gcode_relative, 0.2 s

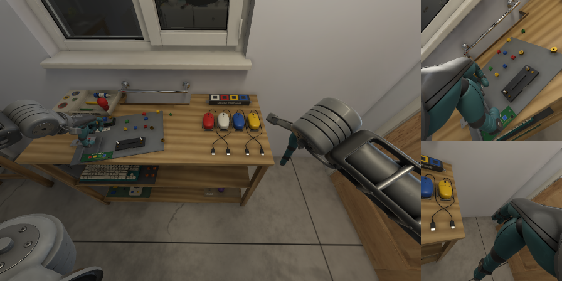R 578 39 236, 0 0 -100, 100 0 0, 96, tips 15 -12 123, 21 106 124, 4 106 125, -13 107 122. L 216 626 148, -7 4 -100, -79 -62 3, 30, tips 16 -16 107, 16 -78 108, 6 -43 74, -10 -40 66. Camera 216 49 627, 46 40 -80, 66 -76 0

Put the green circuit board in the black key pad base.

T2 G91 G1 X-21.3 Y24.8 Z-29.5 A0.5 B0.2 C6.4 S30.4
